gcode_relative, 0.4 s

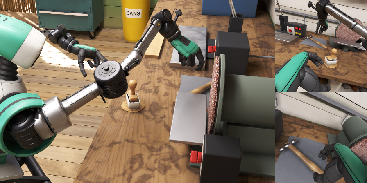R 758 -212 131, 21 7 -97, 38 -92 2, 46, tips 15 16 124, 23 77 125, 6 77 125, -10 40 66, -21 39 60. L 443 -3 104, -18 -73 -65, -94 33 -12, 61, tips 15 -9 125, 24 -84 126, 6 -85 126, -10 -40 66, -21 -39 59. Camera -112 -1108 747, 49 71 -51, 82 -57 1

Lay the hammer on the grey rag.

M2
